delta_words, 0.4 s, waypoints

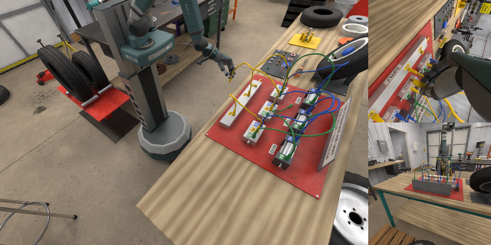R 210 563 762, 35 56 -76, 85 15 50, 4, tips 15 34 125, 25 55 126, 7 50 126. Base. Camera 1570, -7 78 62, 100 8 0

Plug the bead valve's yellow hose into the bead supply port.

R right 84 up 20 away 52 tipnear 1 ccw 7 tipright 3 close 4t502521493i497490496m498490494 B500500500
